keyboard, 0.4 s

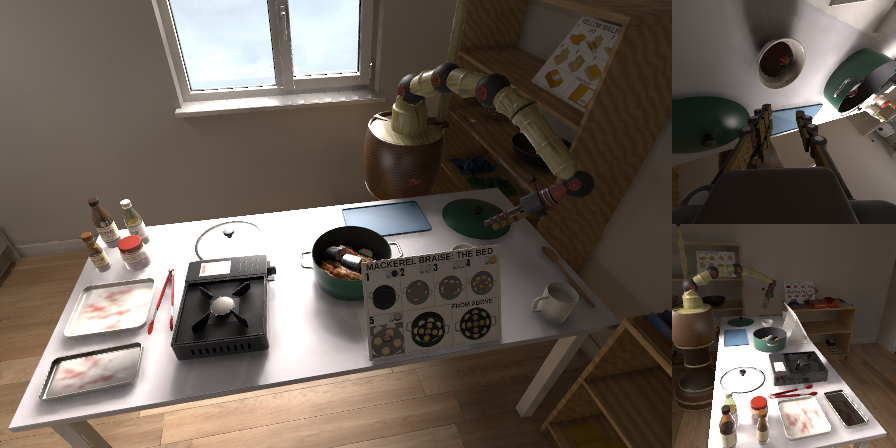R 540 824 1015, -62 74 28, -75 -43 -50, 38. Base. Camera 1022, 0 63 77, 100 1 0

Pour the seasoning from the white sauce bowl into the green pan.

B 0 31 -0.1
